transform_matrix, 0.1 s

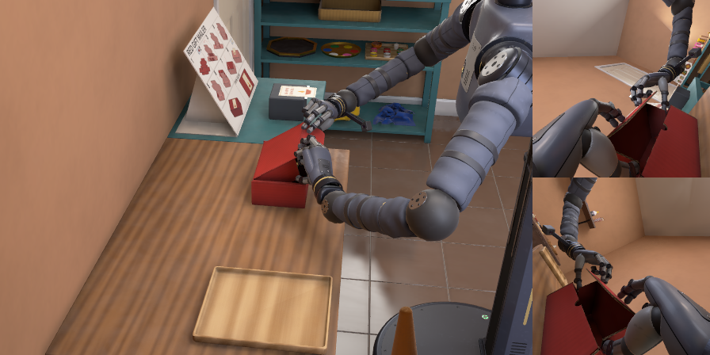R 496 -98 915, 58 69 -43, -11 59 80, 68, tips 14 5 125, 24 89 125, 6 88 125, -10 40 65, -22 39 59. L 492 55 915, 61 -67 -43, 7 59 -81, 65, tips 15 -7 124, 24 -87 125, 6 -86 125, -10 -42 60, -21 -40 54. Base. Camera 361 1552 1763, 13 -85 -51, -99 -15 0
right matrix: -0.811 -0.109 0.575 0.496 0.412 0.592 0.693 -0.098 -0.416 0.799 -0.435 0.915; gripper: 0.068; thumb: 0.014 0.005 0.125; index: 0.024 0.089 0.125; middle: 0.006 0.088 0.125; ring: -0.010 0.040 0.065; little: -0.022 0.039 0.059
left matrix: -0.789 0.073 0.610 0.492 -0.461 0.586 -0.666 0.055 -0.406 -0.807 -0.429 0.915; gripper: 0.065; thumb: 0.015 -0.007 0.124; index: 0.024 -0.087 0.125; middle: 0.006 -0.086 0.125; ring: -0.010 -0.042 0.060; little: -0.021 -0.040 0.054
base: 0.000 0.000 0.000

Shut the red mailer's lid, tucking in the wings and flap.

right matrix: -0.811 -0.107 0.575 0.496 0.414 0.590 0.693 -0.102 -0.414 0.800 -0.434 0.916; gripper: 0.063; thumb: 0.015 0.009 0.125; index: 0.023 0.085 0.125; middle: 0.006 0.085 0.125; ring: -0.010 0.041 0.064; little: -0.021 0.039 0.058
left matrix: -0.789 0.071 0.610 0.492 -0.461 0.588 -0.665 0.060 -0.406 -0.806 -0.431 0.917; gripper: 0.063; thumb: 0.015 -0.006 0.124; index: 0.023 -0.084 0.125; middle: 0.006 -0.085 0.125; ring: -0.011 -0.041 0.061; little: -0.021 -0.040 0.056
